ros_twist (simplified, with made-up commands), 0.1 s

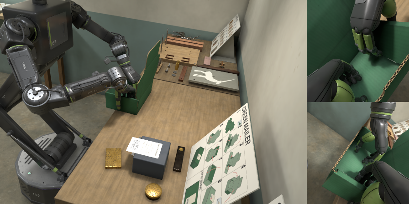R 468 -115 850, -1 1 -100, 9 100 1, 47, tips 15 16 124, 21 78 125, 4 78 125, -12 78 121, -28 80 109. L 459 16 840, -7 2 -100, -92 38 7, 35, tips 15 -22 124, 21 -72 126, 4 -72 126, -12 -73 122, -27 -74 109. Base. Camera 776 -1059 1507, -14 83 -54, 97 23 10

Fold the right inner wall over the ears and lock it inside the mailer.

right_twist: {linear: {x: 0.000, y: 0.000, z: 0.000}, angular: {x: 0.00, y: 0.00, z: 0.00}}
right_gripper: {position: 0.043}
right_thumb: {thumb_x: -0.001, thumb_y: 0.050, thumb_z: 0.000}
right_index: {index_x: 0.000, index_y: 0.000, index_z: 0.000}
right_middle: {middle_x: 0.000, middle_y: 0.013, middle_z: 0.010}
right_ring: {ring_x: 0.000, ring_y: -0.051, ring_z: 0.000}
right_little: {little_x: -0.008, little_y: -0.049, little_z: 0.001}
left_twist: {linear: {x: 0.000, y: 0.000, z: 0.000}, angular: {x: 0.00, y: 0.00, z: 0.00}}
left_gripper: {position: 0.042}
left_thumb: {thumb_x: 0.000, thumb_y: 0.000, thumb_z: 0.000}
left_index: {index_x: 0.000, index_y: 0.000, index_z: 0.000}
left_middle: {middle_x: -0.003, middle_y: 0.009, middle_z: -0.004}
left_ring: {ring_x: 0.000, ring_y: 0.000, ring_z: 0.000}
left_little: {little_x: 0.000, little_y: 0.000, little_z: 0.000}
cmd_vel: {linear: {x: 0.000, y: 0.000}, angular: {z: 0.00}}
